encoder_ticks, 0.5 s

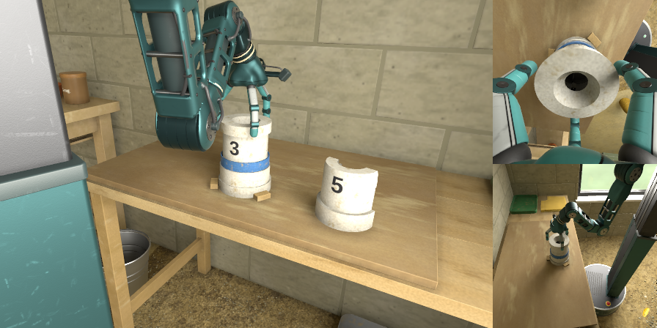R joints -33 8 128 -20 -100 -158, 394 162 195, 1 1 -100, -100 -2 -1, 129, tips 0 -73 153, 64 37 153, -62 36 153. Torso joints 717. Base. Camera -148 -420 412, 63 67 -38, 73 -68 2
1668,2141,3510,1817,912,250,129,0,-73,153,64,37,153,-62,36,153,717,0,0,2048

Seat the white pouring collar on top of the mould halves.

1694,2167,3624,1793,860,216,148,0,-83,153,72,42,153,-72,42,153,717,0,0,2048
